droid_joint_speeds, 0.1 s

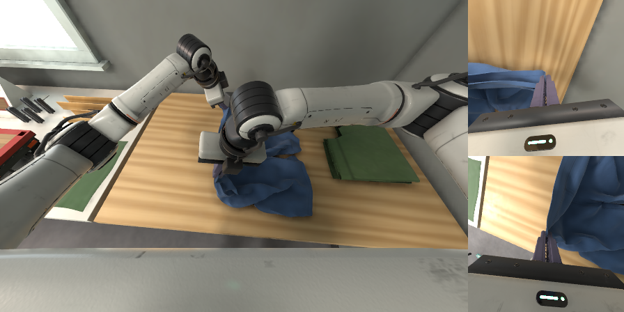R joints 85 20 -87 120 -105 79 97, 353 45 938, 15 29 -95, 9 -96 -28, 3. L joints 66 13 -56 74 -133 81 149, 652 34 940, 45 -22 -87, 89 24 40, 3. Torso joints 366. Base. Head 0 55. Camera 142 0 1324, 57 0 -82, 0 -100 0

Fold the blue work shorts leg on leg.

[-0.09, -0.42, -0.23, -0.48, -0.09, -0.18, 0.07, 1.00, -0.06, 0.13, -0.07, -0.15, 0.04, 0.01, -0.23, 1.00, -0.012, 0.000, 0.000, 0.00, 0.00, 0.00]
